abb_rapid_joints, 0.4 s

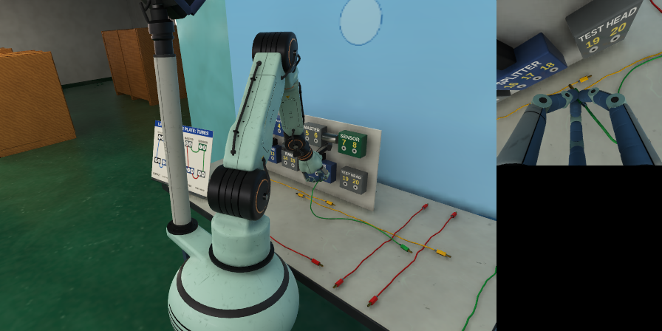R joints -24 31 120 68 -18 98, 520 168 144, 56 -3 -83, -69 -56 -45, 5, tips 0 -10 146, 8 2 142, -12 0 144. Torso joints 318. Base. Camera -413 -542 738, 57 71 -41, 76 -65 -7
MoveAbsJ [-24.4,31.3,120.2,68.4,-17.7,97.9], vmax, fine, tool0;
g_MoveTo 4.6;
Set_thumb [0.0,-10.3,146.0];
Set_index [7.9,2.2,142.4];
Set_middle [-12.4,0.2,143.6];
Set_torso [318.4];
Set_base [0.0,0.0,0.0];

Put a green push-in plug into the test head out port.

MoveAbsJ [-20.9,34.0,123.8,56.6,-30.2,122.2], vmax, fine, tool0;
g_MoveTo 3.7;
Set_thumb [0.0,-5.6,143.8];
Set_index [-13.2,-5.7,125.9];
Set_middle [8.3,-2.7,131.5];
Set_base [-0.1,0.1,0.0];
